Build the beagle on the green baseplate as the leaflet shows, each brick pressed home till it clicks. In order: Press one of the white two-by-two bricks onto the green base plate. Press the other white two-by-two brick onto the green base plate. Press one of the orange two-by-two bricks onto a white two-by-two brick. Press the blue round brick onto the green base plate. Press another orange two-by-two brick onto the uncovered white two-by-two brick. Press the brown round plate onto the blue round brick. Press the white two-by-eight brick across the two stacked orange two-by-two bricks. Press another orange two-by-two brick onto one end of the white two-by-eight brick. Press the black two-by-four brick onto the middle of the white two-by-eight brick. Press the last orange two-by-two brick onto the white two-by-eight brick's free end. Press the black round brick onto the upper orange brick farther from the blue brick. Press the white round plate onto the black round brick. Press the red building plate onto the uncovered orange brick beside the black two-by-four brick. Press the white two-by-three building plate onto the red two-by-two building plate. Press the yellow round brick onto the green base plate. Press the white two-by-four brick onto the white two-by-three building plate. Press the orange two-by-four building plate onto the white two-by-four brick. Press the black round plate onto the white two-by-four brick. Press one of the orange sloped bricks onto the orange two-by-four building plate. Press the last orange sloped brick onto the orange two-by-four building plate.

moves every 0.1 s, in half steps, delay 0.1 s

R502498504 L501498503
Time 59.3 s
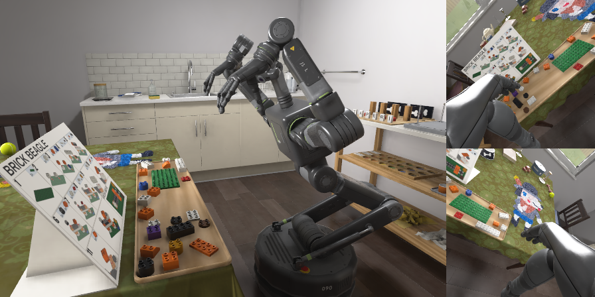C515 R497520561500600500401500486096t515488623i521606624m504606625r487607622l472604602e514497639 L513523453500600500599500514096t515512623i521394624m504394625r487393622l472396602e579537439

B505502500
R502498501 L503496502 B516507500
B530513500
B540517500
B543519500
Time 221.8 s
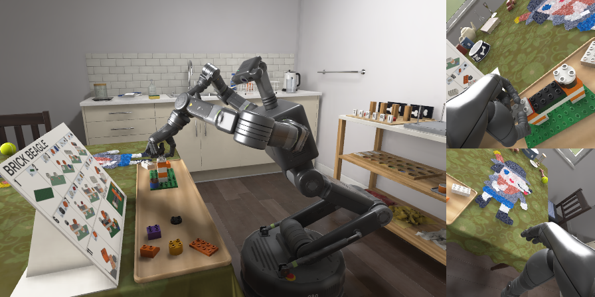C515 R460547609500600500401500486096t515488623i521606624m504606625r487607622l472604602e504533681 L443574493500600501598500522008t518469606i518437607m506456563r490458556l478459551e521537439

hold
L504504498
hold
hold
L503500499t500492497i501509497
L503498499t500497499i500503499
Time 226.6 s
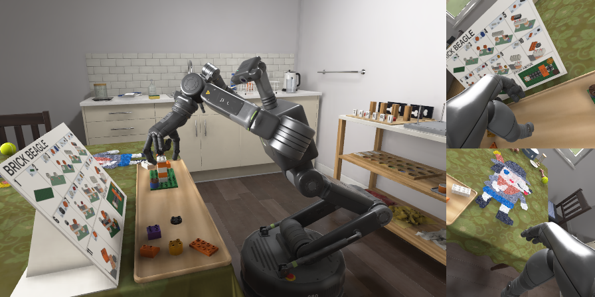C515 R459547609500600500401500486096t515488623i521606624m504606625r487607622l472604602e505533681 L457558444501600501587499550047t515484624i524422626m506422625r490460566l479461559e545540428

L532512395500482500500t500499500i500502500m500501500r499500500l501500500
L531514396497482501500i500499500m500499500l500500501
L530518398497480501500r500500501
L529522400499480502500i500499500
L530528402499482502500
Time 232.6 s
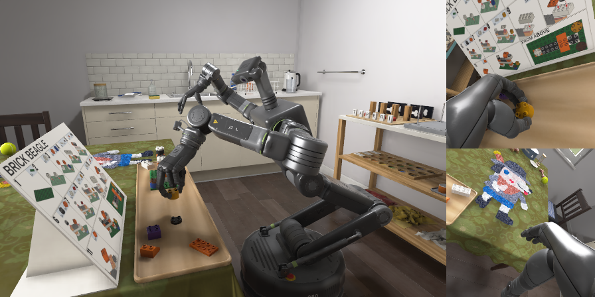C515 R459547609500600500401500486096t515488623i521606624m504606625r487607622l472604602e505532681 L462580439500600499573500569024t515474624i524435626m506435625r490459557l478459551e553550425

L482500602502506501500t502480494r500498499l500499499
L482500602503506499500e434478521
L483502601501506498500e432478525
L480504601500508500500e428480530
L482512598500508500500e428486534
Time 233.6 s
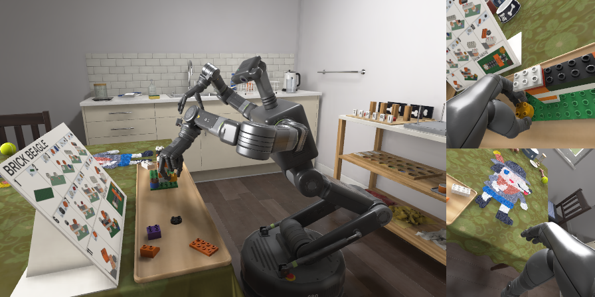C515 R459547609500600500401500486096t515488623i521606624m504606625r487607622l472604602e505532681 L454587484500600499579500561024t515474624i524435626m506435625r490457556l478458551e523543437

hold
hold
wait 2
L501500498
L502500497
L502500497
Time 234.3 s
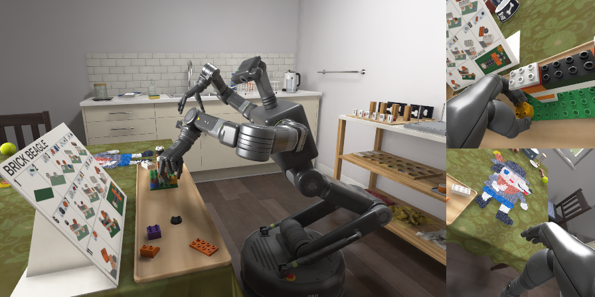C515 R459547609500600500401500486096t515488623i521606624m504606625r487607622l472604602e505532681 L454588484500600500579500561024t515474624i524435626m506435625r490457556l478458551e522544437

hold
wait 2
L502500501503500502500
L502502501505498503500
L502504501
L502502501
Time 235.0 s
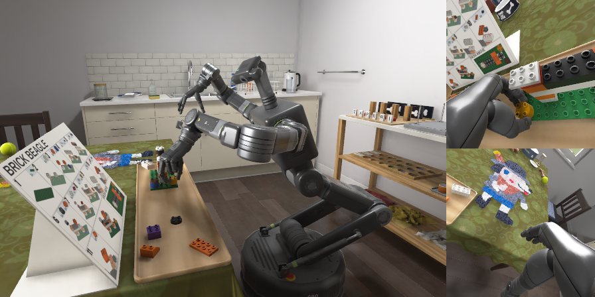C515 R459547609500600500401500486096t515488623i521606624m504606625r487607622l472604602e505532681 L454589484499600502579500562024t515474624i524435626m506435625r490457556l478458551e523545436

L500502500
hold
L502500497
hold
L504500498
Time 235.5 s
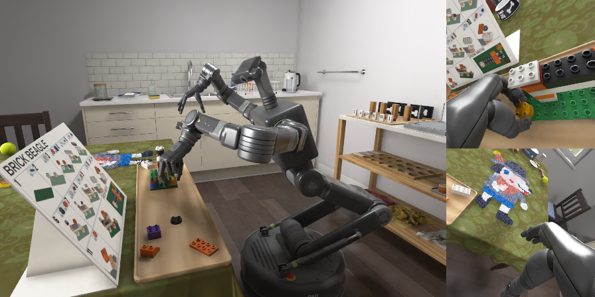C515 R459547609500600500401500486096t515488623i521606624m504606625r487607622l472604602e505532681 L453590484499600502578500562024t515474624i524435626m506435625r490457556l478458551e523545436

L504502500
L504504500
L502508501
hold
hold
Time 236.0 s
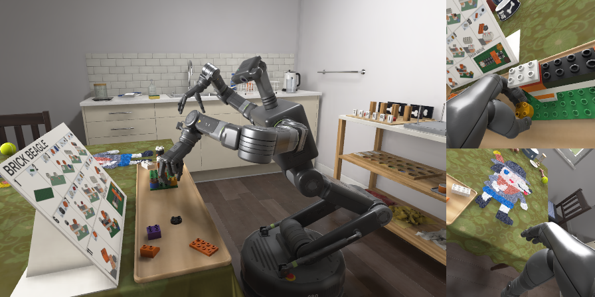C515 R459547609500600500401500486096t515488623i521606624m504606625r487607622l472604602e505532681 L453590484498600502578500562024t515474624i524435626m506435625r490457556l478458551e523546436

hold
L503514499t502470489i498517494m500512495l500501501
L503520499t504463484i497520492m500515493
L503524499t504462483i497521492
L503526499m500516494
Lt505462484m499517493
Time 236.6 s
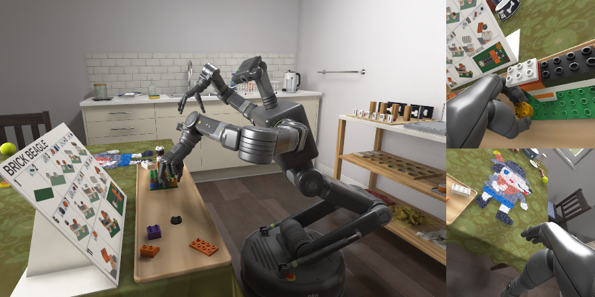C515 R460547609500600500401500486096t515488623i521606624m504606625r487607622l472604602e505532681 L453591484498600502578501562023t515474624i524436625m506435624r490457556l478459551e523546436

hold
hold
hold
L503512499t503470489i498515495m501512495
L503500499t501489498i499505499m500504499
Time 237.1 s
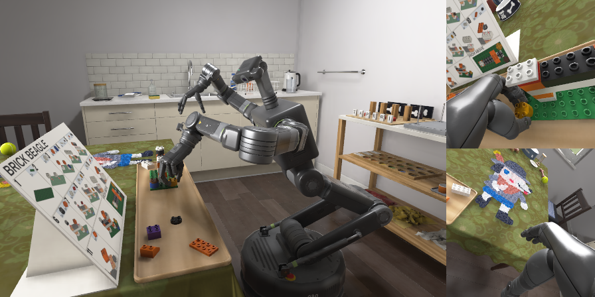C515 R460547609500600500401500486096t515488623i521606624m504606625r487607622l472604602e504532681 L453591484497600502578501562023t514474624i524436625m505436624r490457556l478459551e523547436

L503498499t500501500i500499500m499500500
L504496500t500501500m499499500
L504476500t500501500i500498500m500498500
L504450500t500501500i500498500m500498500e498476506
L502420501t500505500i500494500m500494500r500501501l500501501e501464506
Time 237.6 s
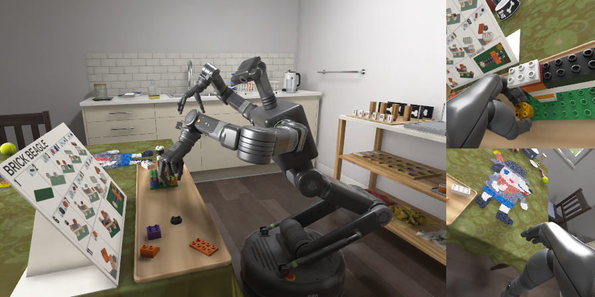C515 R459547609500600500401500486096t515488623i521606624m504606625r487607622l472604602e505532681 L453588484499600502578500562028t514477624i524434625m505433624r490457556l478459551e523546436

L501406503t500508500i500490500m501490501r500500503l501501504e496456514
L491402518t501506500r500501504l501501503
L477412535r500503505l501501506
L460440558498500499500r500502506
L449460574m501499500r500500503l501501504
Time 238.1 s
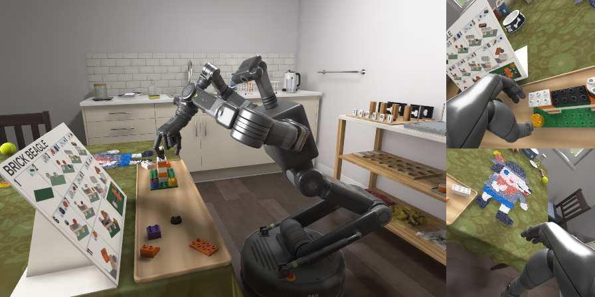C515 R460547609500600500401500486096t515488623i521606624m504606625r487607622l472604602e505532681 L450565489499600502578500562045t515483624i524424625m505424625r490459561l478461556e520535441

L446480584r500500503
L445490586499498502500r500500502e435478579
L443498585e439482584
L444502583e444488587
L444512583500500500500
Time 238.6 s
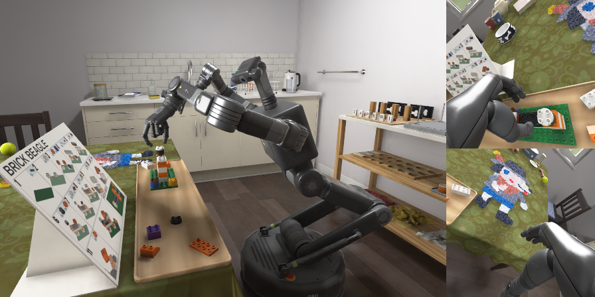C515 R459547609500600500401500486096t515488623i521606624m504606625r487607622l472604602e505532681 L435562511499600501578500563046t515484624i524424625m506423625r490459565l479461559e502528461

L444516583
L445528581
L448538576499498502500
L455554566
L464564553e474534562
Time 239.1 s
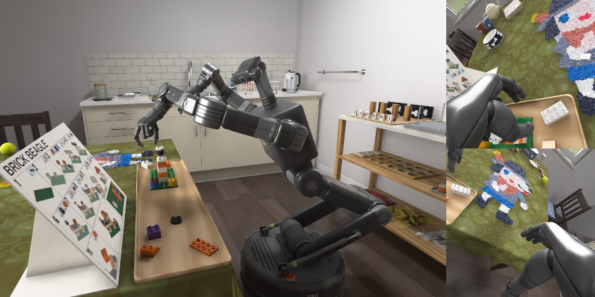C515 R459547609500600500401500486096t515488623i521606624m504606625r487607622l472604602e505532681 L420569533500600500577500563046t515484624i524424625m506423625r490459565l479461559e490531485

L476568534e481534540
L488564518e486534522
L496548507e492526509
L501532503
L503514499
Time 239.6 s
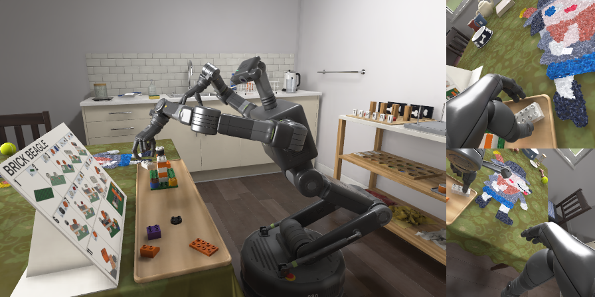C515 R459547609500600500401500486096t515488623i521606624m504606625r487607622l472604602e505532681 L415585540500600500577500564046t515484624i524424625m506423625r490459565l479461559e485539494

hold
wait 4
L504498498
hold
hold
hold
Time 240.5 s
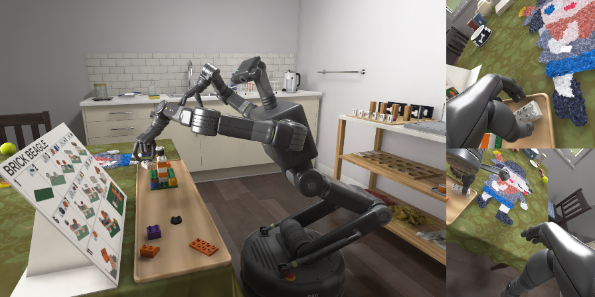C515 R459547609500600500401500486096t515488623i521606624m504606625r487607622l472604602e505532681 L415587540499600500577500564046t515484624i524424625m506423625r490459565l479461559e485540493

L503510499
L503524499500502500500
L503526499
L501518498
hold
hold
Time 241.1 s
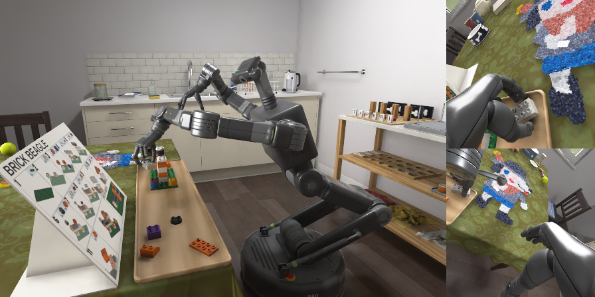C515 R459547609500600500401500486096t515488623i521606624m504606625r487607622l472604602e505532681 L415591540500600500578500563046t515484624i524424625m506423625r490459565l479461559e485542493

hold
Lt500495500i500505500m500505500
hold
Lt500495500i500505500m500505500
Lt500496500i500505500m500505500
Lt500496500i500505500m500505500
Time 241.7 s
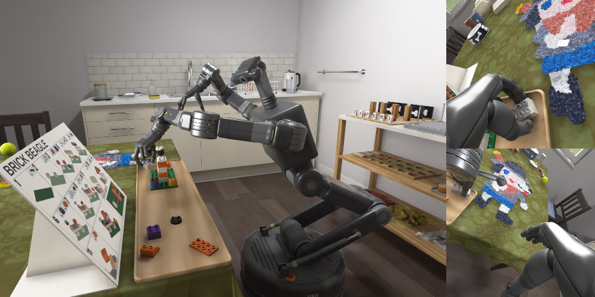C515 R459547609500600500401500486096t515488623i521606624m504606625r487607622l472604602e505532681 L415592540500600500578500563037t515479624i524428625m506428625r490459565l479461559e485542493

Li500505500m500505500
Lt500496500i500505500m500505500
Lt499500500i500501500m500501500
Lt500492499i499503499m500503499
Lt501484496i499506498m500506497r500500497l500500498
